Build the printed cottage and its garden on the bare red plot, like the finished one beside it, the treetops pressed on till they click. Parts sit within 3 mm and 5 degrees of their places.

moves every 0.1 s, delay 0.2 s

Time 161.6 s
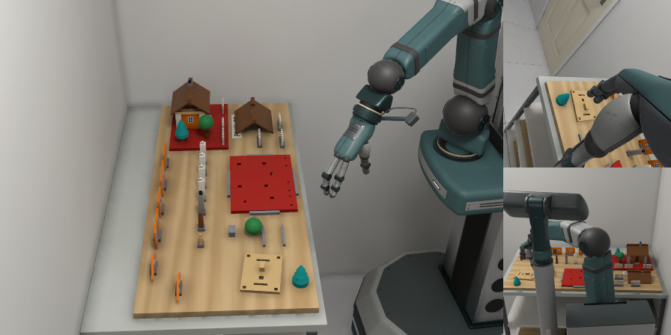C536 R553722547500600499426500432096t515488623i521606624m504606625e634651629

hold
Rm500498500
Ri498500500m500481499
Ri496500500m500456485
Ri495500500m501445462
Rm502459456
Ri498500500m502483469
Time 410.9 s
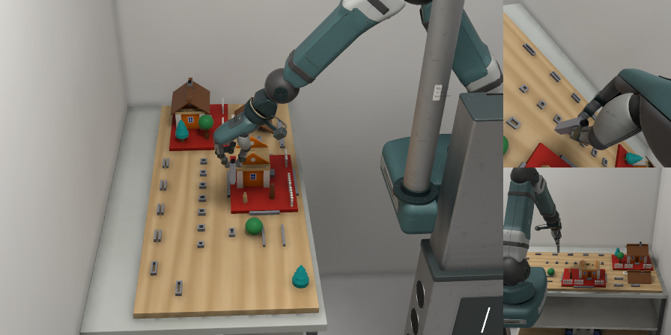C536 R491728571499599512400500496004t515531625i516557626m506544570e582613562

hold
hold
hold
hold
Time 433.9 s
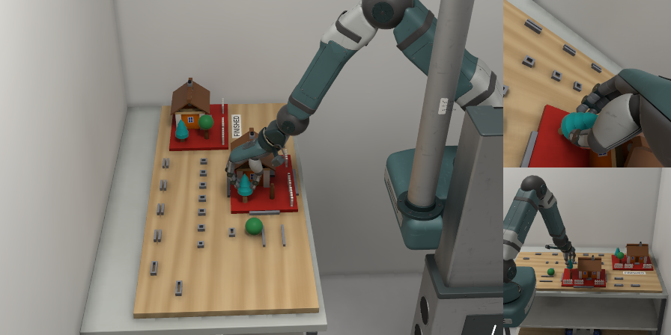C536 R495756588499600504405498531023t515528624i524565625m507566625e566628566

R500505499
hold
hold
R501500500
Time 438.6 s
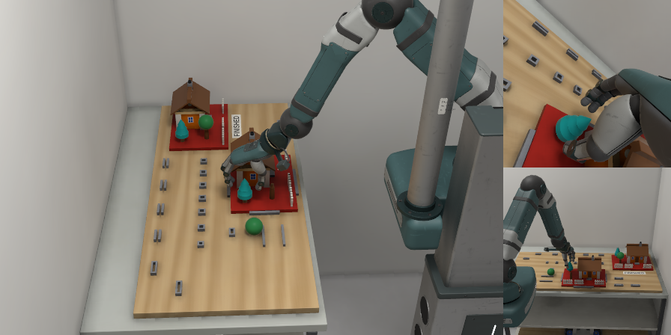C536 R495754588496599510403494524056t515512624i523583626m507582625e567627565

R509483454504485496500
R511494440506480495500
R511508440506479496500
R508533457504485497500
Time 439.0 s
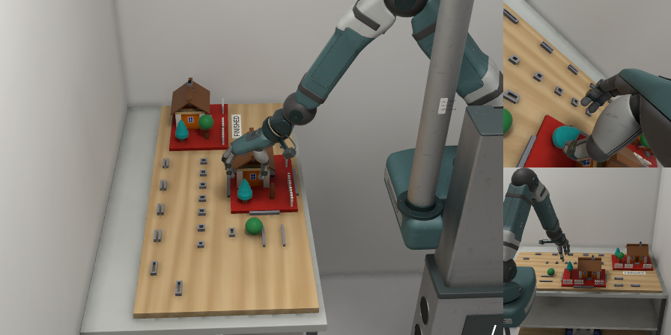C536 R497743579498599512401496513056t515512624i523583626m507582625e575619559

R504549477501493498500
R501537491500498499500
R500514496
hold
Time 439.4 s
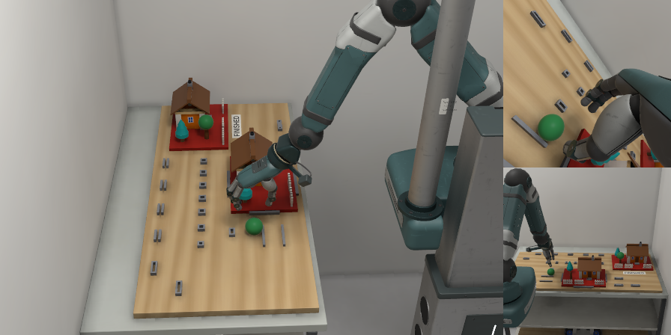C536 R501753562499598518400500492056t515512624i523583626m507582625e569622553

hold
R500513500
R500523500
R501524500
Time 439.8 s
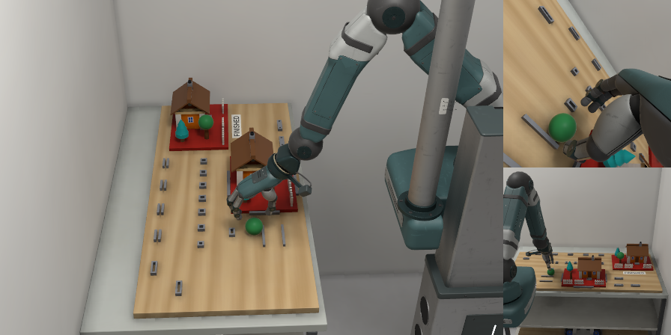C536 R501757561499598518400500492056t515512624i523583626m507582625e567625553

R500515500
R501507500
R500502500
hold
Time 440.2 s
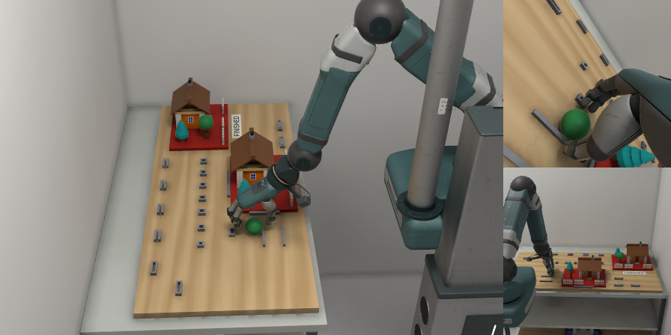C536 R501765561499598517400500492056t515512624i523583626m507582625e561630554

hold
Rt500505501i500495500m500495501
hold
Rt500505500i500495500m500495500
Rt500504500i500495500m500494500
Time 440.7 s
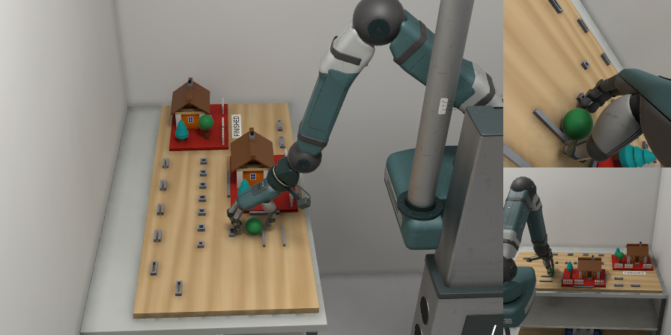C536 R501766561499598518400500492054t515513624i523582626m507581625e561631554

Rt500504500i500495500m500494500
Rt500504500i500494500m500494500
Rt500504500i500494500m500494500
Rt500499500i500494500m500497500
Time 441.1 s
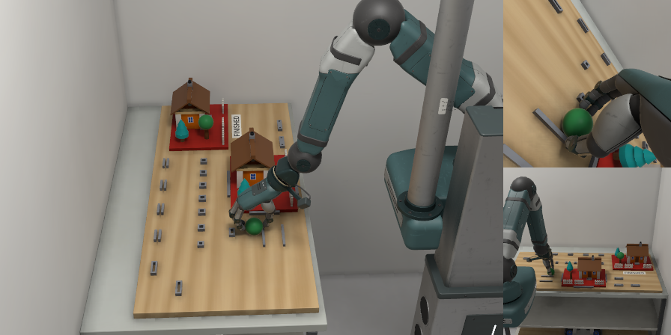C536 R501766561499598518400500492041t515518625i523575626m507574626e561631554

Rt500505499i500498499m499498499
Rt501512498i500496499m499496498
R501496500t501517496i499495498m500494497
R500473500t501515497i499494499m500494498
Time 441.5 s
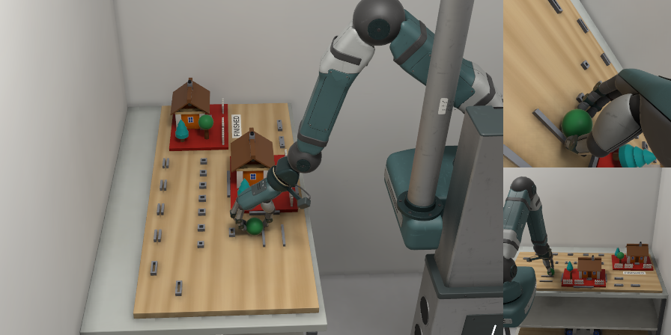C536 R500766561499598518400500492037t515518625i524571626m507570626e561631554

R501450504500501500500t501515497i499492498m500492498
R509447521500505500500i499491498
R517462541500510500500
R521481558500514500500
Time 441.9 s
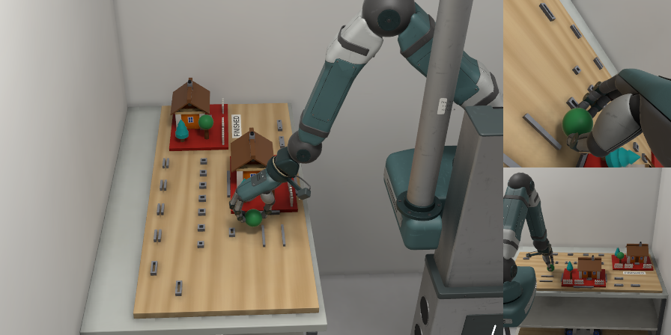C536 R501756562499598518400500492034t515522624i524572625m506570625e567624553

R522495563500515500500
R520509553500513499500
R515518539500509499500
R508515523
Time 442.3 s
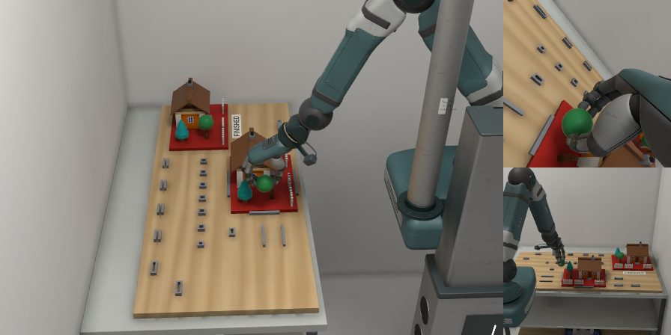C536 R508746581501598517400500509034t515521624i524571625m506570625e578617560

R504507510501502500500
hold
hold
hold
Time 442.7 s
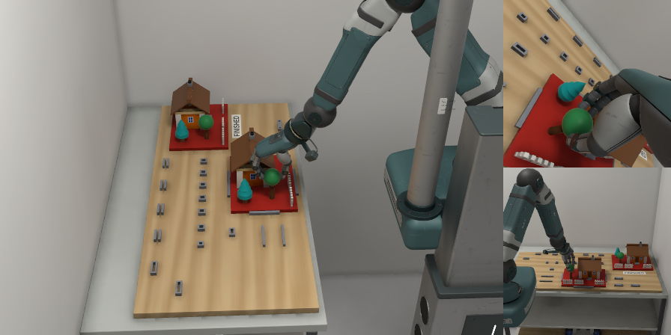C536 R512751591504598517402500518034t515521624i524571625m506570625e576619565

hold
R500501500
R499503501500500501500
R499505501
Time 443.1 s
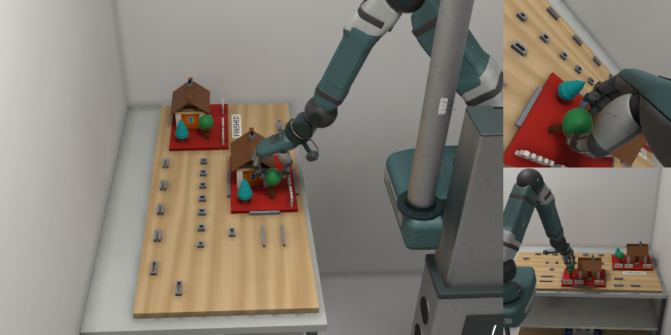C536 R512751592503598517402500518034t515521624i524571625m506570625e576620565

R500506501
R501504500500500500500
hold
hold
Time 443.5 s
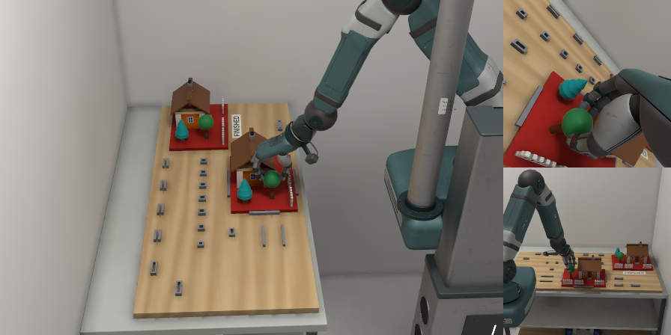C536 R512753592503598517402500518034t515521624i524571625m506570625e575621566

hold
R500503500t501522494i498488497m500490496
R500507500t502526493i498486497m500487496
R500509500t502527492m500487495
R501510500
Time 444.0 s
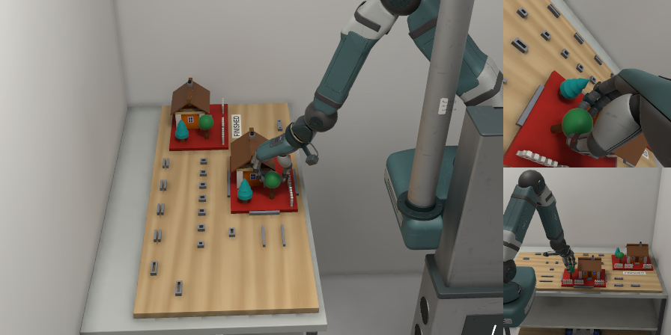C536 R512754592503598517402500518034t515522624i524571625m506569625e574621566

R501513500500500500500i498486496
R501516499
R501516499
hold
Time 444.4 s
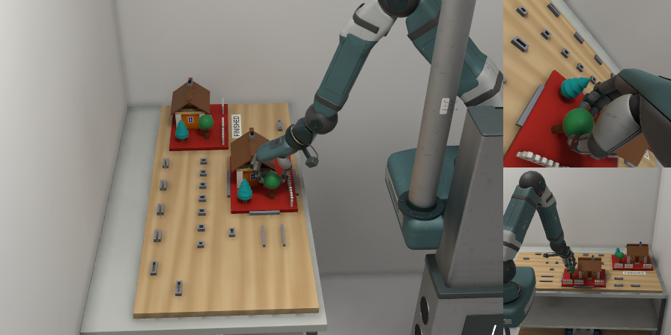C536 R512755592501598518402498518033t513521624i523570625m506569625e573622567

hold
R502507499t505524495i499489498m500489497
R502502499t505521496i499491499m500491498
R501502500t504519497i499492499
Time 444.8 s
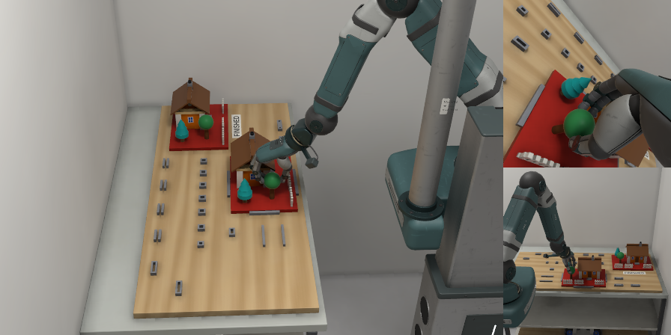C536 R512755592501598518402498518033t512521624i523569624m506569624e572623567

Rt503517497m499492498
R501503500t503515497i499492498
hold
R500500500500500500500t503514498i499493499m500493498
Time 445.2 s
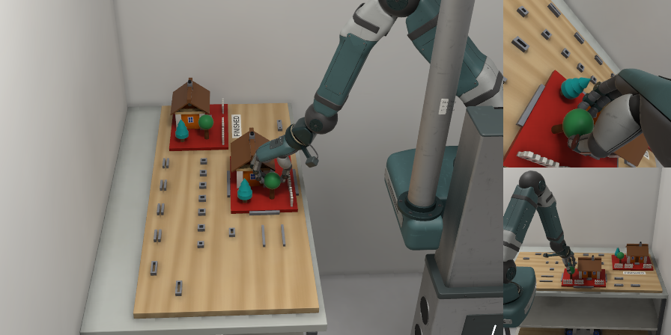C536 R512754592502598518402499518034t513521624i524570625m506570625e573622567

hold
hold
Rt501514497
R500500500
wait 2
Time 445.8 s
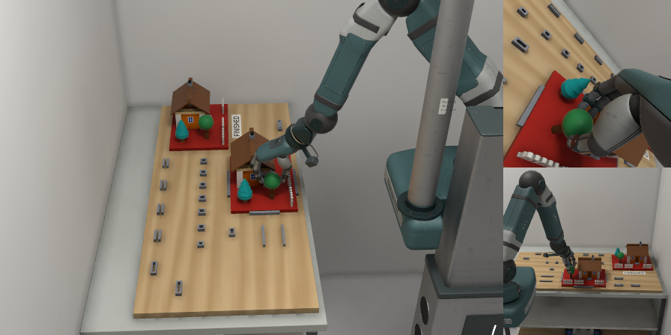C536 R512754592502598518402499518034t514521624i524570626m506569625e573622567

hold
Rt500513497
Rt500506499i499497499m500497499
Rt501500500i500501500m500501500
Rt501498500i500503500m500503500
Rt500496500i500504500m500504500
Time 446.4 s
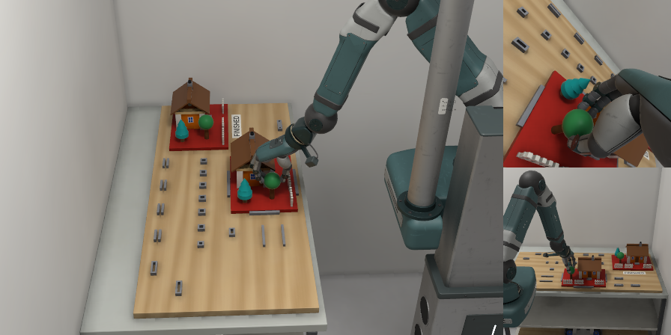C536 R512754592502598518402499518035t513520624i524570625m506570625e573622567

Rt500489500i500512500m500513500
Rt501488500i500513500m500514500
Rt501492500i500509500m500510500
Rt501498500
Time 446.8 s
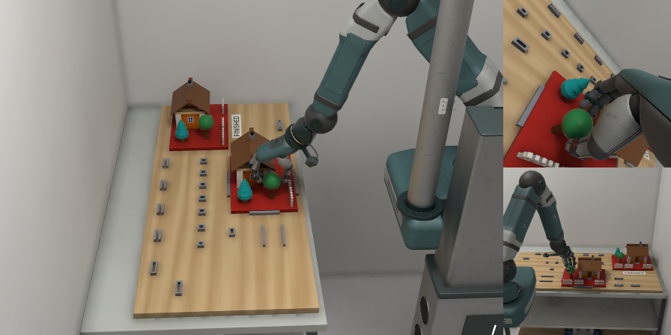C536 R512754592502598518402499518051t513513624i524579626m506579626e573622567

Rt501500500
hold
R501494500
R501484500
R501471500
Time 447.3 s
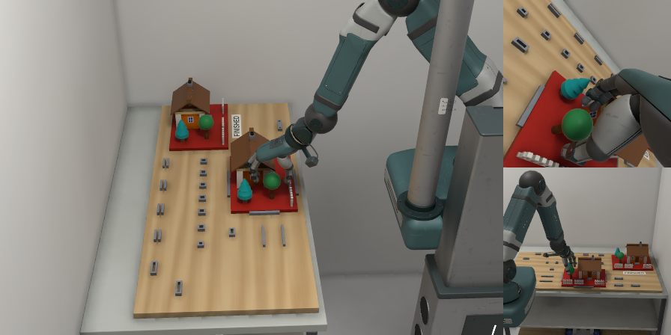C536 R512754592502598518402499518062t515508624i524585626m506585626e573622567

R500460500
R500451500
R500446500
R501458500
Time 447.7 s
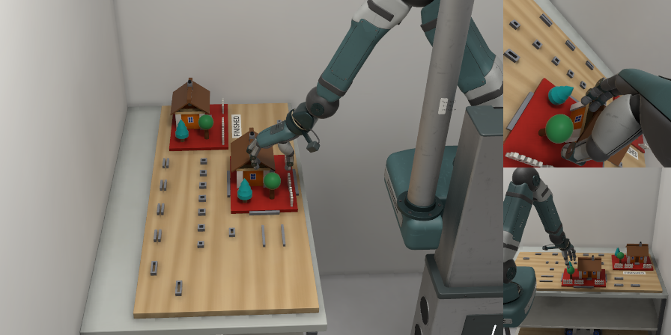C536 R512741592502598518402499518062t515508624i524585626m506586626e581616563

R500479500
hold
hold
hold
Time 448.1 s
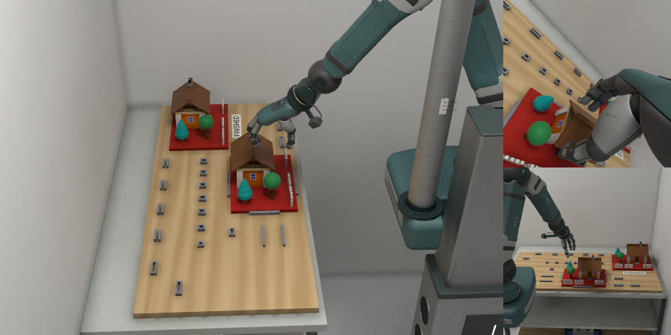C536 R512727592502598518402499518062t515508624i524585626m506586626e592608558

R501500500
hold
hold
hold
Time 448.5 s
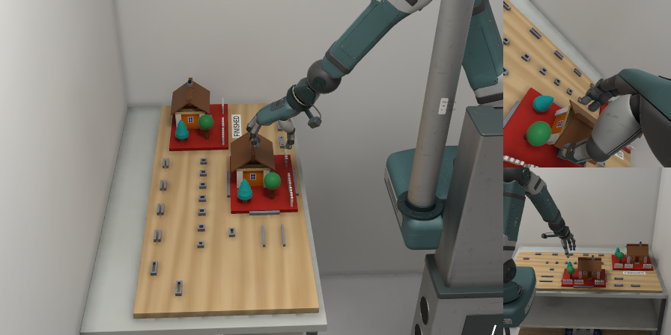C536 R512728592502598518402499518062t515508624i524585626m506586626e592608558

hold
hold
hold
hold
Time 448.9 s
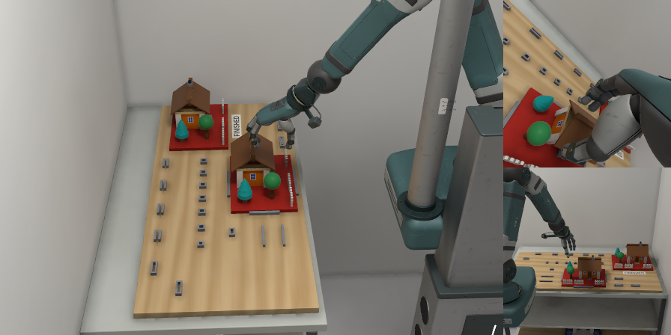C536 R512728592502598518402499518062t515508624i524585626m506586626e592608558

hold
hold
hold
hold
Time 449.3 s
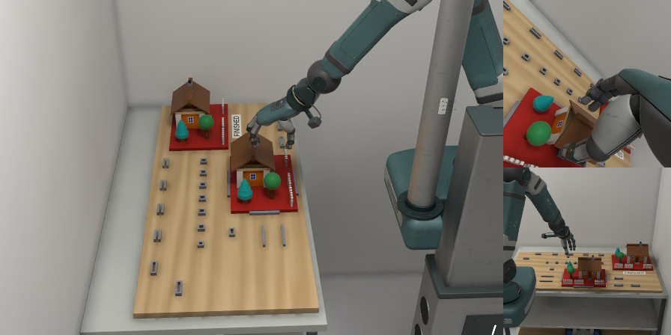C536 R512728592502598518402499518062t515508624i524585626m506586626e592608558

done
